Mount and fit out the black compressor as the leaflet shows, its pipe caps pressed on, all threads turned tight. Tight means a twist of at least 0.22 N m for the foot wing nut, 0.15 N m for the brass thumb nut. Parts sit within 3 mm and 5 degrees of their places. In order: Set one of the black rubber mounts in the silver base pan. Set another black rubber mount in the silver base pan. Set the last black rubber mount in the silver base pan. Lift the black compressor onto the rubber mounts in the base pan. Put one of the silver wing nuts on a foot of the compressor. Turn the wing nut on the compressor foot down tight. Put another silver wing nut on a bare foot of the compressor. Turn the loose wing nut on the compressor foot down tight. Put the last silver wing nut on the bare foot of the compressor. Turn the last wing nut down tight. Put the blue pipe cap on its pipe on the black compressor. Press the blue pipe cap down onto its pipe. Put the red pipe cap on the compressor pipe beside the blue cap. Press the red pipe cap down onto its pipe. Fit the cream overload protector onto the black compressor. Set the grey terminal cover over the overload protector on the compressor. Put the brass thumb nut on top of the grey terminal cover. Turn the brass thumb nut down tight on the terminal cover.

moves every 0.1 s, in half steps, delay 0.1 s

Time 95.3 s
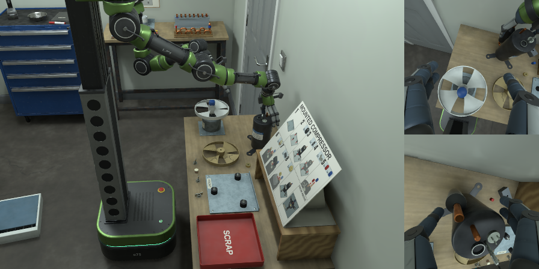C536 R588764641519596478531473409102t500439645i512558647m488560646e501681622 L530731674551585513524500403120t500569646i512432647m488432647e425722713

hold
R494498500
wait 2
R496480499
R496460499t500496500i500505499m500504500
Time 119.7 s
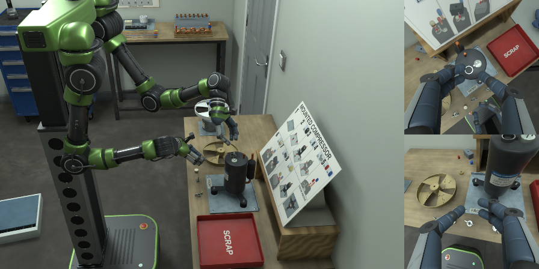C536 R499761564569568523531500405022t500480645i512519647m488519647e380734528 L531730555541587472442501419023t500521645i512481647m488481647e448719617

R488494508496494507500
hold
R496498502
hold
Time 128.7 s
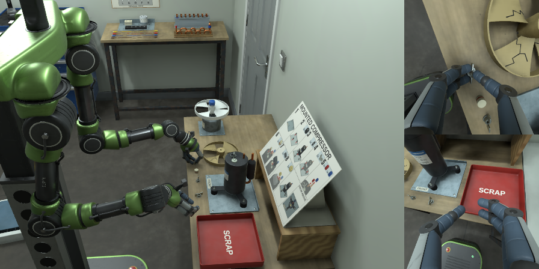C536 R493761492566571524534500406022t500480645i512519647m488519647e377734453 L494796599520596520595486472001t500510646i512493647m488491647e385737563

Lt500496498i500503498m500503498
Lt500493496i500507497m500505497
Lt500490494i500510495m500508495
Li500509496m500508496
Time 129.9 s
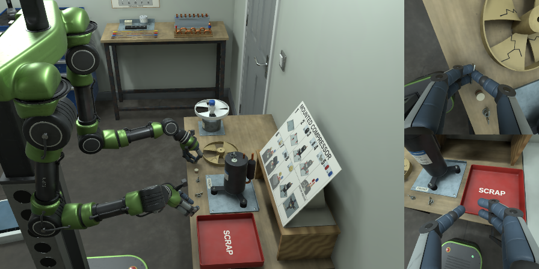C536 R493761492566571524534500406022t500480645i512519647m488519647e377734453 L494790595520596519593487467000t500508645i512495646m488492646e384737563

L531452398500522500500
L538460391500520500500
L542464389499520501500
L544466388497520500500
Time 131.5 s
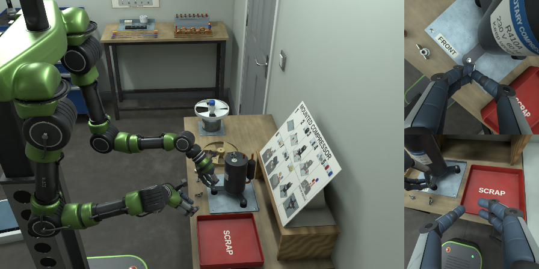C536 R493761492566571524534500406022t500480645i512519647m488519647e377734453 L512781544526596509573486433000t500508645i512495646m488492646e400737564

L508500512
L515504525500502500500
L518510528
L514518524
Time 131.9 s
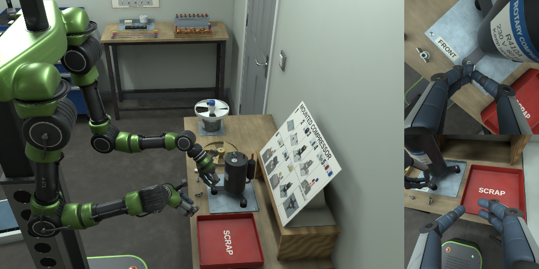C536 R493761491566571524534500406022t500480645i512519647m488519647e377734453 L514782547526596509573486433000t500508645i512495646m488492646e401737564

L506516514
hold
hold
hold
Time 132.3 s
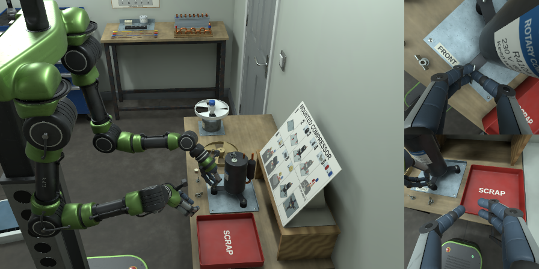C536 R493761492566571524534500406022t500480645i512519647m488519647e377734453 L516784548526596509572486432000t500508645i512495646m488492646e402736565

L497504497501500501500
L497510497
L497514497
L499514499
L497510500
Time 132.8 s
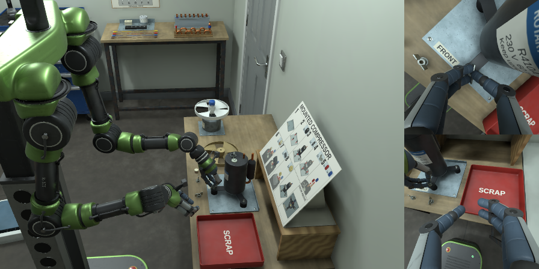C536 R493761492566571524534500406022t500480645i512519647m488519647e377734453 L515786548526596509573487432000t500508645i512495646m488492646e402736564

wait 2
L497500497m500506498
Lt500498499i500502499m500502499
Lt500501500i500499500m500499500
Lt500503500i500498500m500498500
L496500496497500500500t500504500i500497500m500497500
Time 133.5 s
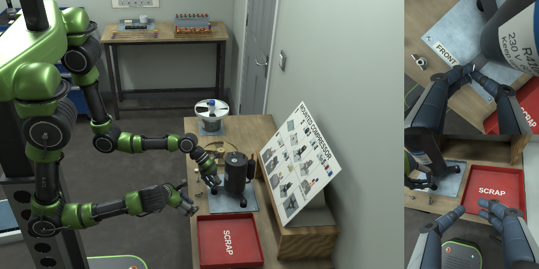C536 R493761492566571524534500406022t500480645i512519647m488519647e377734453 L515787548526596509573487432000t500508645i512493647m488491647e402736564

L496502499496502499500t500505500i500496500m500496500
L496502499494502497500t500514501i500487500m500489500
L497502500493502496500t500521501i500479500m500481500
L496502502493502496500t500519500i500479500m500481500
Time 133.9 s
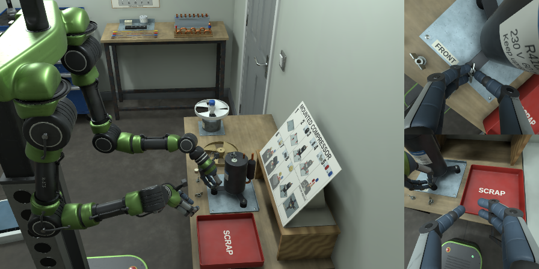C536 R493761491566571524534500406022t500480645i512519647m488519647e377734453 L515787547526596507572485432011t500515645i512488647m488486647e402737565

L494502503493502496500
L495504506493502496500t500505500
L495502506493500496500
L495504506493500496500
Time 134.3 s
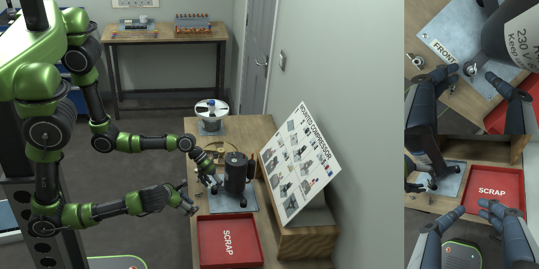C536 R493761492566571524534500406022t500480645i512519647m488519647e377734453 L515788548529596502571480432049t500534645i512468647m488468647e400737565

L492502506494500497500
L492504506494502497500
L492504506494502497500
L492504506493502496500
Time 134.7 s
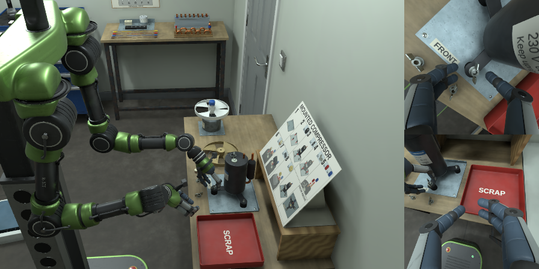C536 R493761492566571524534500406022t500480645i512519647m488519647e377734453 L514788549530595499570477433050t500534646i512467647m488467647e398737565

L492504506494502497500
L486502503
L480500501497500500500
L473500500
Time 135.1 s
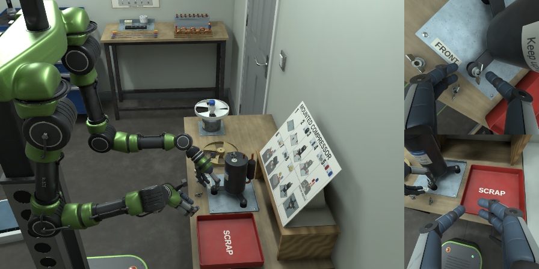C536 R493761492566571524534500406022t500480645i512519647m488519647e377734453 L512789550531595495569474433050t500534646i512467647m488467647e396737566

L469498498
L468498505
L471498511
L475500521
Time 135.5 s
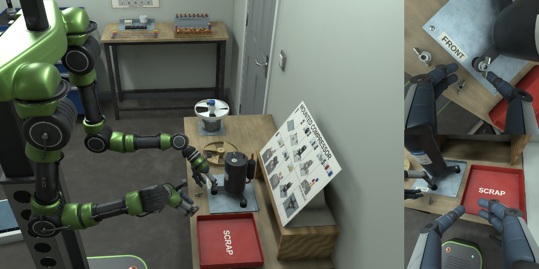C536 R493761492566571524534500406022t500480645i512519647m488519647e377734453 L508789550531595495569473433051t500536646i512467647m488467647e391737566

L481500526t500497500
L490500532t500496499
L500500535
L513498531t500495499
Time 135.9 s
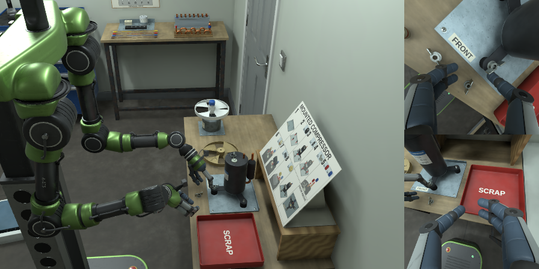C536 R493761491566571524534500406022t500480645i512519647m488519647e377734453 L505789554531595495569474433052t500536646i512467647m488467647e389737566

L522498526
L530498517
L534498507t500498500
L534498496
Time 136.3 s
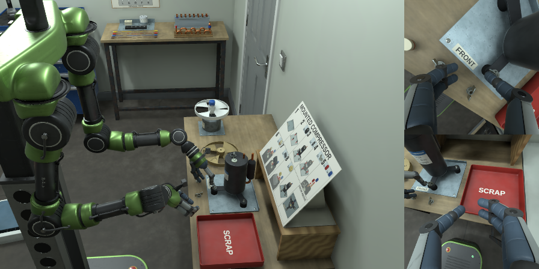C536 R493761492566571524534500406022t500480645i512519647m488519647e377734453 L508789558531595495569474433047t500531645i512467647m488467647e394737566

L531500485t500502501
L523500475
L514500470t500505501
L503498465t500507501
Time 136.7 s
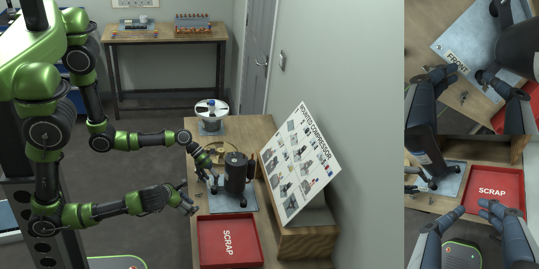C536 R493761492566571524534500406022t500480645i512519647m488519647e377734453 L513789556531595495569474433044t500528645i512467647m488467647e398737566

L493500463t500508501
L480500468t500507501
L472500474t500505500
L465498484
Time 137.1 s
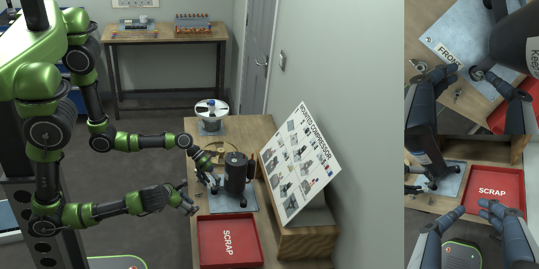C536 R493761492566571524534500406022t500480645i512519647m488519647e377734453 L513790551531595495570474433052t500536646i512467647m488467647e396737566

L462498494
L465498508t500499500
L470500518t500497500
L478500526t500495500
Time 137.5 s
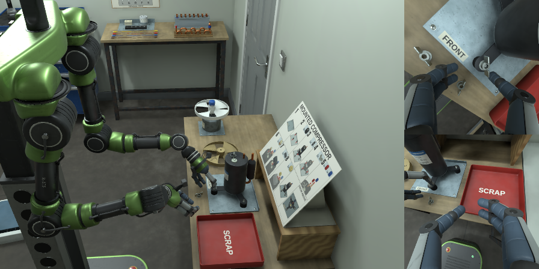C536 R493761491566571524534500406022t500480645i512519647m488519647e377734453 L507789550531595495570474433055t500540646i512467647m488467647e390737566

L487500529t500494500
L497500533t500493500
L507500534t500493499
L518498530t500494499
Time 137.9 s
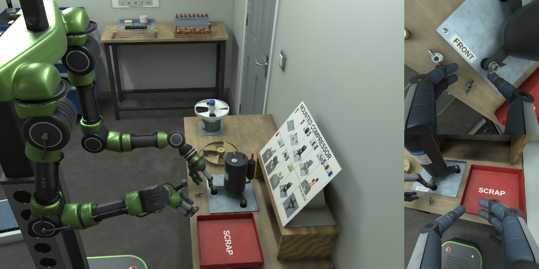C536 R493761491566571524534500406022t500480645i512519647m488519647e377734453 L505790554531595495569474433053t500537646i512467647m488467647e389737566

L526498522
L533498511
L535498500
L532498489t500501500
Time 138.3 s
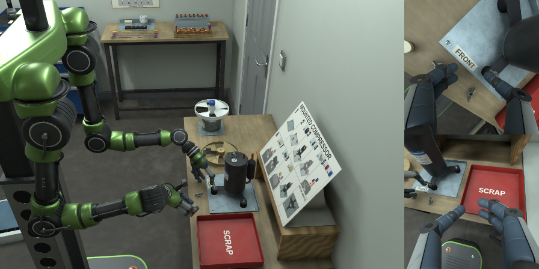C536 R493761492566571524534500406022t500480645i512519647m488519647e377734453 L509790558531595495569474433046t500530645i512467647m488467647e394737566

L527498479t500503501
L517498472
L509500467t500506501
L497500465t500507501
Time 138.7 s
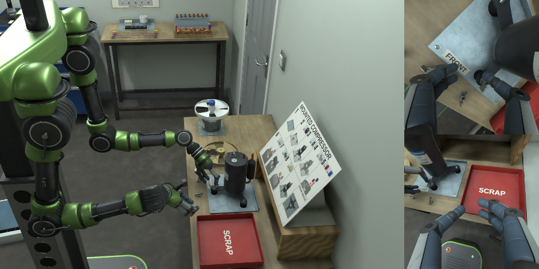C536 R493761492566571524534500406022t500480645i512519647m488519647e377734453 L513790555531595495570474433044t500528645i512467647m488467647e398737566

L486500465t500508501
L476500473t500507501
L474498481
L478498491t500502500
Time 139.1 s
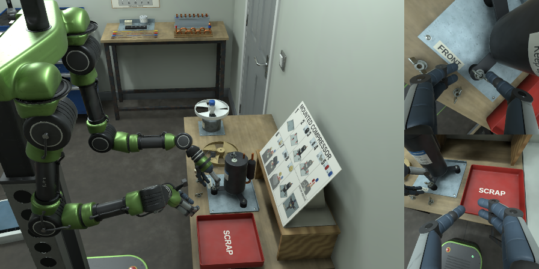C536 R493761492566571524534500406022t500480645i512519647m488519647e377734453 L512790550531595495570474433053t500537646i512467647m488467647e395737566

Lt500499500
Lt500498499
Lt500497499
Lt500496499
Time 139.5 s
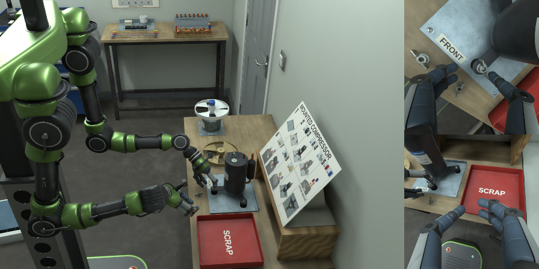C536 R493761492566571524534500406022t500480645i512519647m488519647e377734453 L510790550531595495570474433054t500538646i512467647m488467647e394737566

hold
L493498499t500496500
L484498499t500495500
L477498504
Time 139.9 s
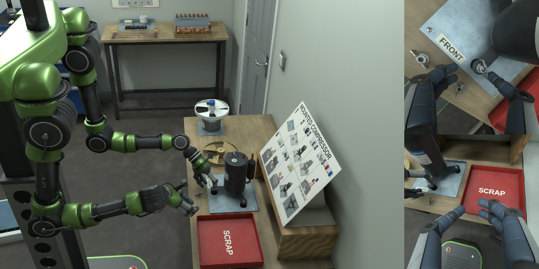C536 R493761491566571524534500406022t500480645i512519647m488519647e377734453 L510790549531595495570474433052t500536646i512467647m488467647e393737566

L472500510t500496500
L472500518t500496499
L477500525
L487500532
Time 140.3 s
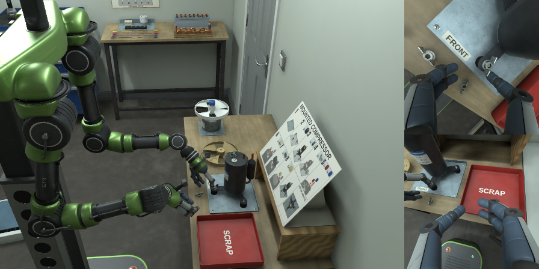C536 R493761491566571524534500406022t500480645i512519647m488519647e377734453 L506790551531595495569474433050t500535646i512467647m488467647e390737566

L498500534t500496500
L511500532
L521498527
L526498519
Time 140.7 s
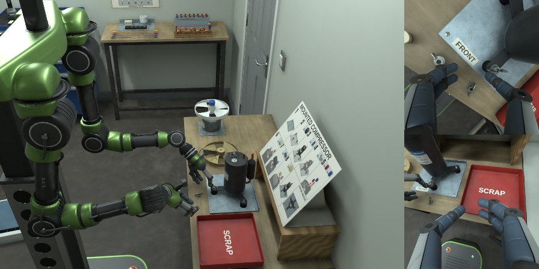C536 R493761491566571524534500406022t500480645i512519647m488519647e377734453 L506790556531595495569474433048t500532645i512467647m488467647e391737566

L532498510t500499500
L532498497t500501500
L529498486t500503500
L525498476t500504500
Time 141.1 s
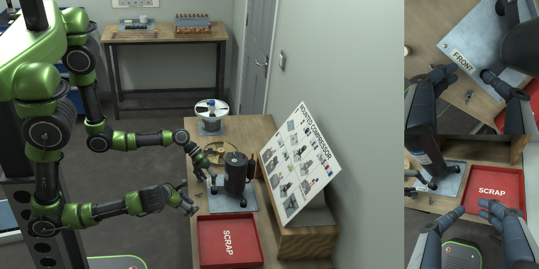C536 R493761492566571524534500406022t500480645i512519647m488519647e377734453 L511790558531595495569474433045t500529645i512467647m488467647e396737566

L516498471t500506501
L506498467t500507501
L496500463t500508501
L483500465t500507501
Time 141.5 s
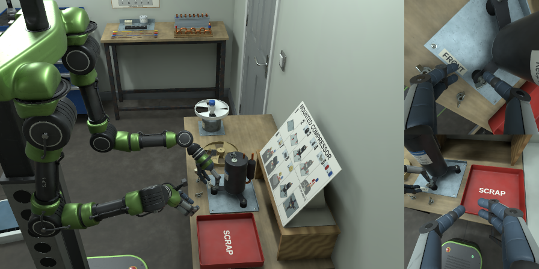C536 R493761492566571524534500406022t500480645i512519647m488519647e377734453 L514790554531595495570474433047t500532645i512467647m488467647e398737566

L472500471t500506500
L465500482
L463500493t500501500
L465500503t500498500
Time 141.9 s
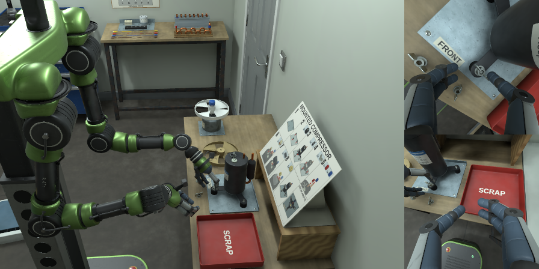C536 R493761491566571524534500406022t500480645i512519647m488519647e377734453 L510790550531595495570474433055t500539646i512467647m488467647e393737566

L468498514t500497500
L474500522t500495500
L484498529t500494500
L494500533t500494499
